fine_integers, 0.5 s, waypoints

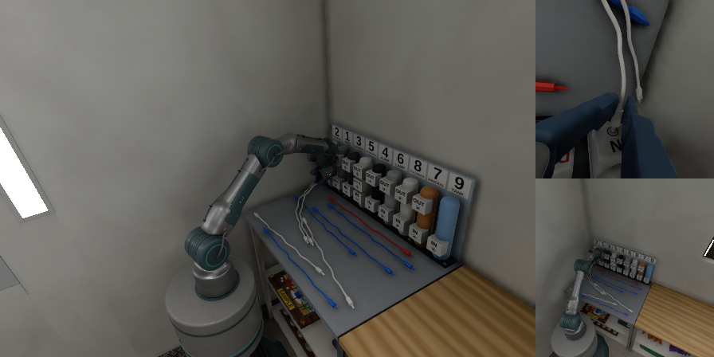R 696 291 65, 4 44 -90, 2 90 44, 12. Base. Camera -53 -887 867, 33 82 -48, 89 -43 -13
69569,29122,6484,454,30263,6979,1161,0,0,0

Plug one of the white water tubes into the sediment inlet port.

70066,29144,6428,441,30159,6970,969,33,-4,-1
